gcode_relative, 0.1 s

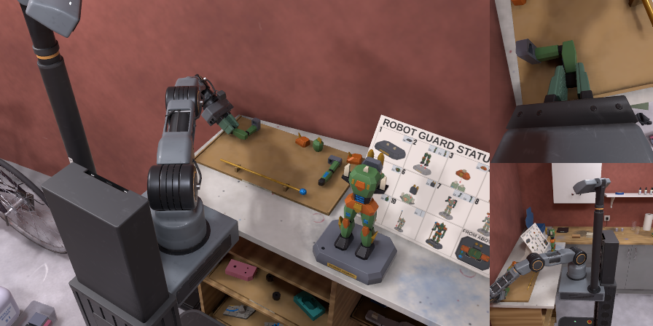R 562 190 43, -7 -82 -57, -100 8 1, 18. Base. Camera -615 -714 1121, 62 45 -64, 56 -83 -4

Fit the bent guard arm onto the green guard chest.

G91 G1 X-0.6 Y-2.1 Z14.9 A0.8 B-1.4 C-1.0 S8.3
